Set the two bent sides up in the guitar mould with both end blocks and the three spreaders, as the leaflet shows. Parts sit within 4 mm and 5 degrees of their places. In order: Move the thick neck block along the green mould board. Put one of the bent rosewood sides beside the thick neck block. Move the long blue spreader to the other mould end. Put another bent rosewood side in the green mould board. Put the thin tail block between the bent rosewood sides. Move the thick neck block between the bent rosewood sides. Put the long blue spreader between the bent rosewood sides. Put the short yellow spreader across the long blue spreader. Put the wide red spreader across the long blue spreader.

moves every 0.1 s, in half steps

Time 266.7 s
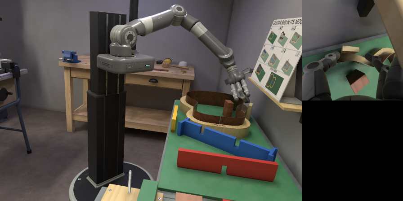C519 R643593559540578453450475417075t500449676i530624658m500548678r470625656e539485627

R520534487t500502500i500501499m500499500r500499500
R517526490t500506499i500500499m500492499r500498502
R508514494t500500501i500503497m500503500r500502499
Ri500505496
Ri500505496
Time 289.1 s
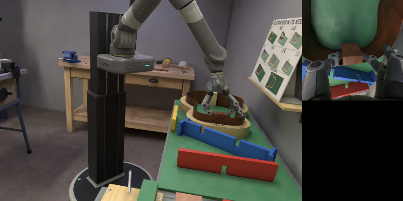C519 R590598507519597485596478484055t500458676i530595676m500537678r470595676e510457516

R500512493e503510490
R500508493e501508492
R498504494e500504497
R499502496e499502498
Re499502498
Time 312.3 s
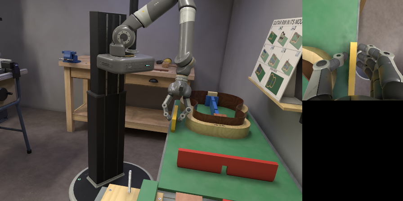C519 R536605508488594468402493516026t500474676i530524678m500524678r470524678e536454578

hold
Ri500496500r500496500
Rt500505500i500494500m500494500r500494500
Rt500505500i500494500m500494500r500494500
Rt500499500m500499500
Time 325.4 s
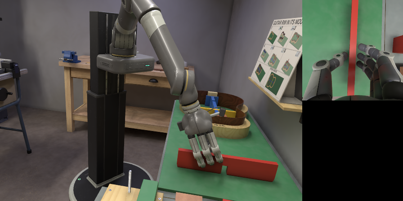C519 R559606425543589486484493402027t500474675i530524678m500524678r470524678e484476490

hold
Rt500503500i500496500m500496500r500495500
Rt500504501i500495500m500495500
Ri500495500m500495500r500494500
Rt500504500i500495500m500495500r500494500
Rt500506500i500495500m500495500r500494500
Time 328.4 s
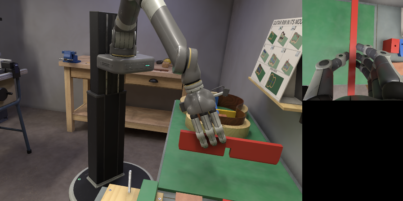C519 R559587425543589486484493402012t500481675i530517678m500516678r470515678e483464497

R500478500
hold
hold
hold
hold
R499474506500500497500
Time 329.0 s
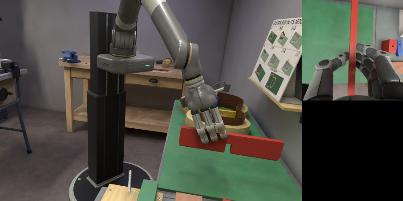C519 R559584425543589486484493402012t500481675i530517678m500516678r470515678e483463498

R501454514499500496500
R507460545
R516482581
R522494599
R521498602
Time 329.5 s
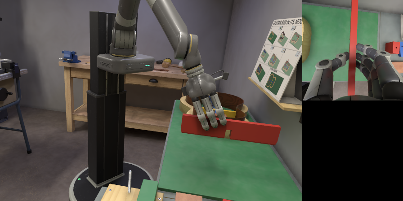C519 R561577438545588486483493402012t500481675i530517678m500516678r470515678e482452507

R520500603502500499500
R520500603
R520498603
R521498604
R520500603
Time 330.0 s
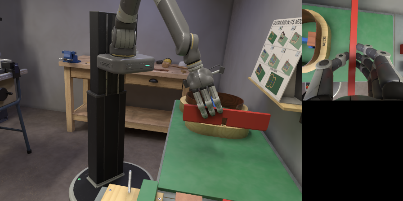C519 R567578469545588486483493402012t500481675i530517678m500516678r470515678e484443519

R520500600
R521498602
R520498603
R520500603
R521500602
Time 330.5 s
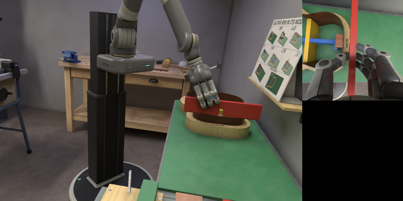C519 R573578497545588486483493402012t500481675i530517678m500516678r470515678e490436532

R521498602
R520498603
R520498603
R521498602
R520498603
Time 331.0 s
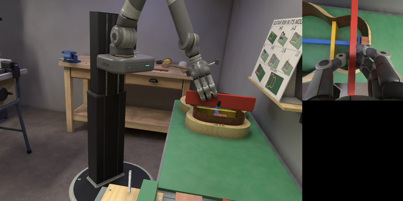C519 R578578523545588486483493402012t500481675i530517678m500516678r470515678e498432548

R520498603e525494559
R521498602e520496550
R521500602e519498548
R520500603e517500552
R520498603e517502555
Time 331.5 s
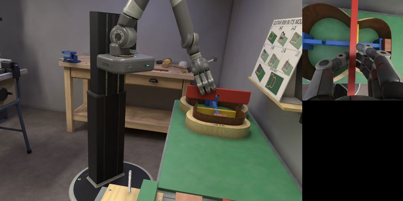C519 R584578554545588486483493402012t500481675i530517678m500516678r470515678e504431564

R520496603e516502551
R519496601e515504544
R519498591e515508536
R516500578
R510510550
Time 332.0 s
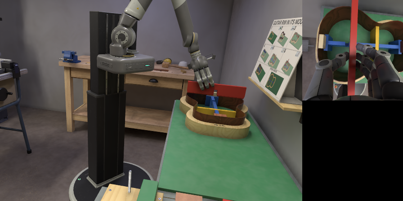C519 R588579580544589486483493402012t500481675i530517678m500516678r470515678e509433575

R505516524
R502512506
hold
hold
hold
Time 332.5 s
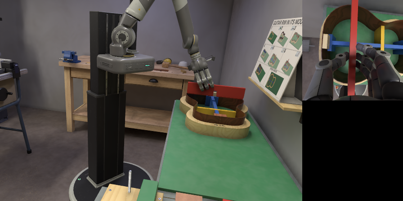C519 R589581583544588486483493402012t500481675i530517678m500516678r470515678e512434576

hold
hold
hold
R499502498499502498500
R499508498497502500500
R498514501
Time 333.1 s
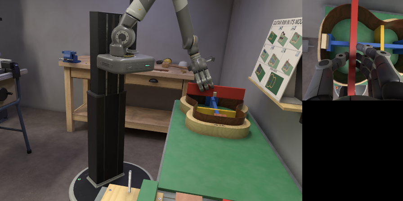C519 R589583582544588485483492402012t500481675i530517678m500516678r470515678e513435577

R498518501
R500522500
R500520500
R500512500
hold
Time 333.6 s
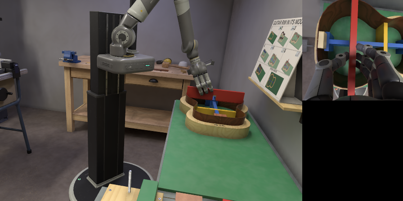C519 R589588582544588485483492402012t500481675i530517678m500516678r470515678e518438576

R498498501
hold
R500500500
R500508500
R500518500
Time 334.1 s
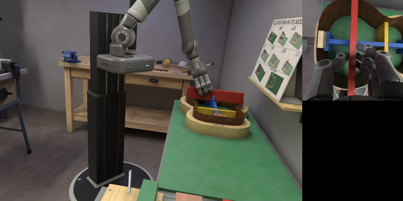C519 R589589583544588485483492402012t500481675i530517678m500516678r470515678e519439576

R500530500
R500536500
R499538498
R499540498
R500538500
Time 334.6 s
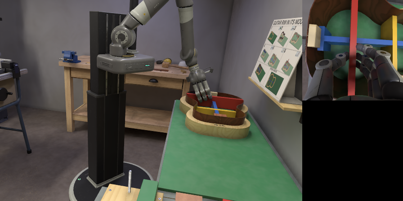C519 R589600582544588485483492402012t500481675i530517678m500516678r470515678e528446573

R500536500500500500500
R498528501
R497520500
R499508498
hold
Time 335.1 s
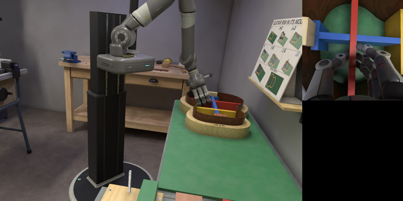C519 R589606582544589485483492402012t500481675i530517678m500516678r470515678e534451572

R500500500
hold
R500502500500500500500t500519492i500488496m500490496r500489496
Rt500507498i500496499m500496499r500496499
Rt500499500i500501500m500501500r500501500
Rt500498500i500502500m500502500r500502500
R500502500t500497500i500503500m500503500r500503500
R500498500t500496500i500504500m500504500r500504500
R500490500t500488500i500511500m500512500r500513500
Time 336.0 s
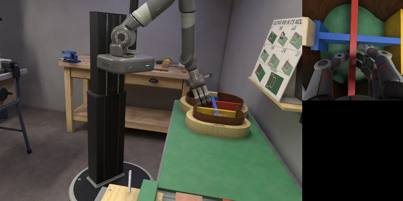C519 R589606582544589485483492402020t500476676i530521678m500520678r470519678e534451572

R500482500t500491500m500510500
R500472500i500507500m500508500r500509500
R500454500
R497436500
R496422501
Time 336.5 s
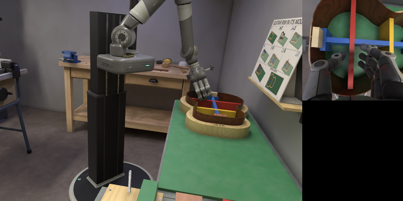C519 R589595582544588485483492402038t500468676i530529678m500529678r470529678e525443575

R494416499
R487418500500500503500
R477424500499500506500e423458491
R464430499499500506500e422462473
R454434495499500508500
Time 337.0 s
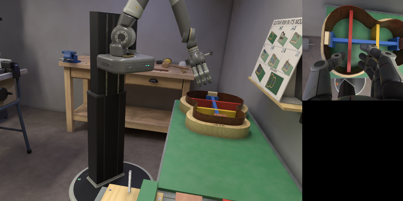C519 R583572582542590485483491402038t500468676i530529678m500529678r470530678e502430575

R446436495500500510500
R444442499500500510500
R449452499499500508500
R463464498499500508500
R477478500
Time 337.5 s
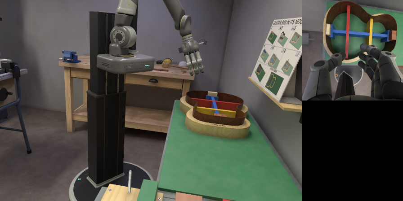C519 R570558582536592484484490402038t500468676i530529678m500529678r470530678e480423576

R490492500
hold
hold
hold
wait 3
R499502498
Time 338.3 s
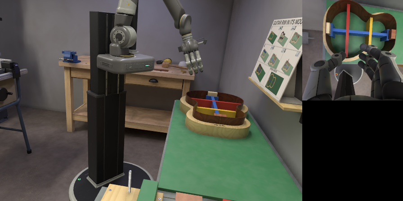C519 R569558582535592484484489402038t500468676i530529678m500529678r470530678e478423576

hold
hold
hold
hold
hold
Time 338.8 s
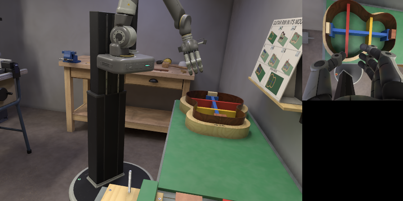C519 R569558581535592484484489402038t500468676i530529678m500529678r470530678e478423576

hold
hold
hold
hold
hold
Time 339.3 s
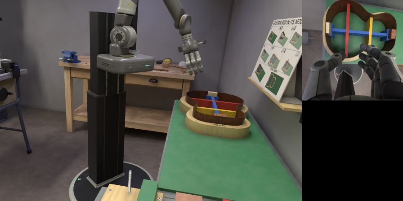C519 R569558581535592484484489402038t500468676i530529678m500529678r470530678e478423576

done
